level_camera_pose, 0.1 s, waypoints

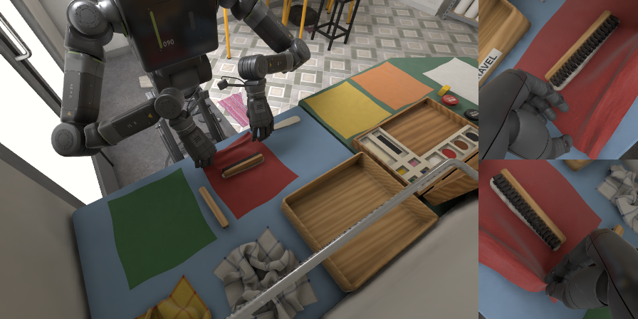R -120 616 435, -7 99 12, 72 13 -68, 0, tips 15 39 125, 22 50 125, 5 49 126, -12 47 122, -27 48 109. L 38 616 544, -5 99 10, -29 -11 95, 27, tips 12 -26 124, 24 -68 128, 2 -68 127, -13 -66 122, -29 -69 110. Base. Camera 663, -2 82 57, 100 2 0
R470654359493599512572513432000t500500500i500500500m500500500r500500500l500500500 L510654386495599510471489595027t500500500i500500500m500500500r500500500l500500500 B500500500

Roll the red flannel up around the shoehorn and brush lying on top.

Rt503526490i498487495m500493497 L508655387496600509471490595042t500508499i498493499m501492499r500492499l501492499 B501499500
